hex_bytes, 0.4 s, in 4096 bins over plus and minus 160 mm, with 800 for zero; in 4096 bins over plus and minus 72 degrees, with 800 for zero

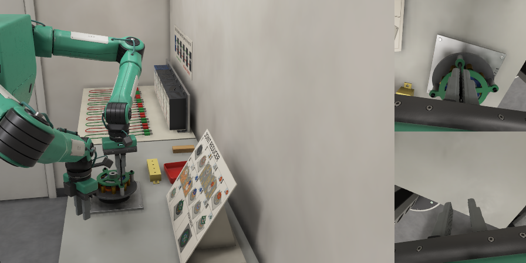R -334 722 1157, -1 100 0, 74 1 -67, 26. L -256 695 1389, 0 100 0, -96 0 -29, 5. Base. Camera 843, 0 37 93, 100 -1 0

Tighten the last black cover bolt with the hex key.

800800800800800800C3A7EE8228027F9800D9BFF2800800800
